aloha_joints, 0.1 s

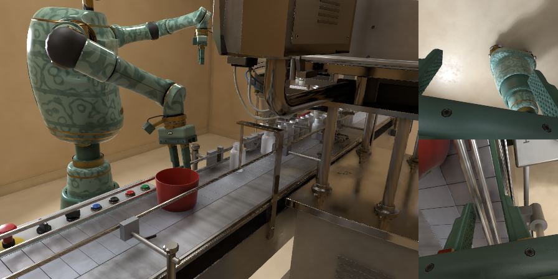R joints 101 80 -124 112 87 -74 16, 388 -457 45, 15 -15 -98, -69 69 -21, 34. L joints 105 56 -85 88 143 -131 81, 492 354 286, 0 0 -100, 0 -100 0, 110. Torso joints 404. Camera 375 -1358 416, 9 95 -30, 100 -9 3
[1.824, 0.976, -1.478, 1.541, 2.499, -2.286, 1.413, 1.00, 1.764, 1.400, -2.162, 1.959, 1.522, -1.290, 0.273, 0.31, 0.404]

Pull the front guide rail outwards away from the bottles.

[1.824, 0.972, -1.479, 1.536, 2.499, -2.287, 1.413, 1.00, 1.764, 1.399, -2.161, 1.953, 1.534, -1.287, 0.262, 0.39, 0.404]
